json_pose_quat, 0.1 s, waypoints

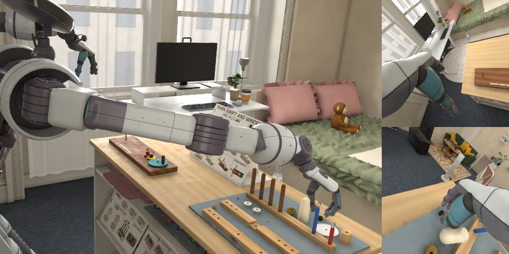R 951 -551 53, 0 1 -100, 54 -84 -1, 28, tips 21 34 153, 33 82 155, 9 82 154. L 454 576 382, 0 0 -100, -82 -57 0, 119, tips 21 14 152, 30 -130 154, 6 -130 154. Base. Camera -233 -1396 755, 54 79 -29, 84 -54 7
{"right": {"position": [0.951, -0.551, 0.053], "rotation": [0.003, -0.960, -0.280, 0.000], "gripper": 0.028, "thumb": [0.021, 0.034, 0.153], "index": [0.033, 0.082, 0.155], "middle": [0.009, 0.082, 0.154]}, "left": {"position": [0.454, 0.576, 0.382], "rotation": [0.001, 0.886, -0.465, 0.001], "gripper": 0.119, "thumb": [0.021, 0.014, 0.152], "index": [0.030, -0.130, 0.154], "middle": [0.006, -0.130, 0.154]}, "base": [0.000, 0.000, 0.000]}

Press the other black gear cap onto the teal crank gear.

{"right": {"position": [0.952, -0.550, 0.046], "rotation": [0.003, -0.958, -0.285, 0.002]}, "left": {"rotation": [0.001, 0.886, -0.464, -0.001]}, "base": [0.000, 0.000, -0.001]}
